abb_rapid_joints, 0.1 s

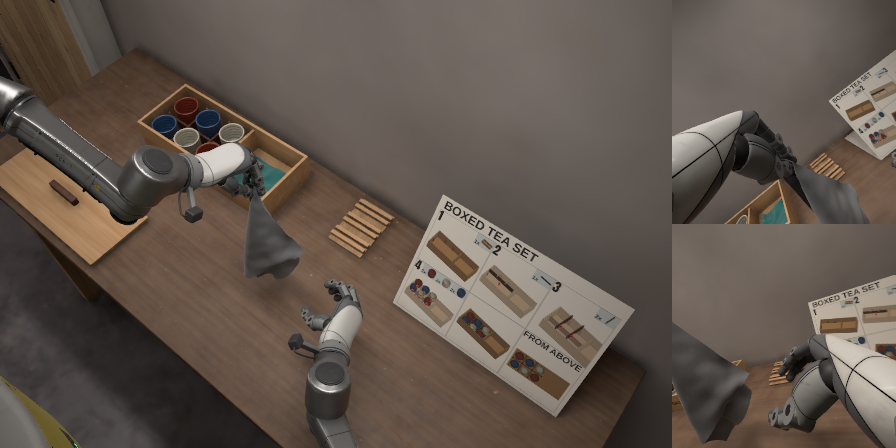R joints 49 72 -73 122 -7 -25 148, 619 -135 192, 20 80 -56, 98 -16 12, 49, tips 13 18 134, 25 83 135, 7 83 136, -12 83 132. L joints 122 57 -110 126 49 -58 109, 646 44 375, 30 -8 -95, -95 11 -31, 0, tips 18 -45 135, 27 -56 136, 6 -54 135, -11 -52 131. Torso joints 699. Base. Camera 224 -554 1300, 41 38 -83, 66 -75 -2
T_ROB_R: MoveAbsJ [48.9,71.8,-72.6,121.9,-7.0,-25.3,147.5], vmax, fine, tool0;
T_ROB_R: g_MoveTo 48.7;
T_ROB_R: Set_thumb [13.2,18.0,134.2];
T_ROB_R: Set_index [24.9,82.9,135.4];
T_ROB_R: Set_middle [6.6,83.0,135.5];
T_ROB_R: Set_ring [-11.6,83.4,131.7];
T_ROB_L: MoveAbsJ [122.2,57.0,-110.0,126.1,49.2,-57.7,108.8], vmax, fine, tool0;
T_ROB_L: g_MoveTo 0.0;
T_ROB_L: Set_thumb [17.6,-45.2,135.1];
T_ROB_L: Set_index [26.8,-56.5,136.3];
T_ROB_L: Set_middle [5.8,-53.6,134.7];
T_ROB_L: Set_ring [-11.2,-51.6,131.4];
Set_torso [699.0];
Set_base [0.0,0.0,0.0];

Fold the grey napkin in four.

T_ROB_R: MoveAbsJ [50.3,71.9,-73.4,121.0,-5.7,-23.2,146.6], vmax, fine, tool0;
T_ROB_R: g_MoveTo 47.7;
T_ROB_R: Set_thumb [13.2,18.7,134.2];
T_ROB_R: Set_index [24.9,82.3,135.4];
T_ROB_R: Set_middle [6.6,82.4,135.6];
T_ROB_R: Set_ring [-11.6,82.8,131.7];
T_ROB_L: MoveAbsJ [121.5,57.8,-109.8,125.9,48.3,-55.7,107.2], vmax, fine, tool0;
T_ROB_L: g_MoveTo 0.3;
T_ROB_L: Set_thumb [19.1,-61.9,128.6];
T_ROB_L: Set_index [22.7,-43.8,131.2];
T_ROB_L: Set_middle [5.7,-49.7,132.7];
T_ROB_L: Set_ring [-11.2,-51.5,131.4];
Set_base [-0.2,-0.1,0.0];
